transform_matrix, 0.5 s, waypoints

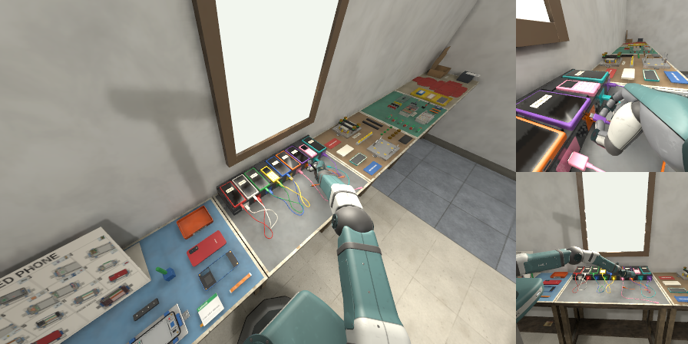R 659 589 51, 1 70 -71, 100 -1 1, 1, tips 18 35 106, 19 57 108, 6 45 62. Base. Head 52 50. Camera -13 234 825, 40 51 -77, 79 -62 0
matrix: 0.004 1.000 0.015 0.659 0.713 -0.013 0.701 0.589 0.701 0.007 -0.713 0.051; gripper: 0.001; thumb: 0.018 0.035 0.106; index: 0.019 0.057 0.108; middle: 0.006 0.045 0.062
base: 0.000 0.000 0.000
head: 0.908 0.873

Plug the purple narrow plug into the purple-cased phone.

matrix: -0.002 1.000 -0.004 0.659 0.731 0.004 0.682 0.598 0.682 -0.002 -0.731 0.052; gripper: 0.000; thumb: 0.018 0.041 0.103; index: 0.020 0.050 0.104; middle: 0.006 0.044 0.063
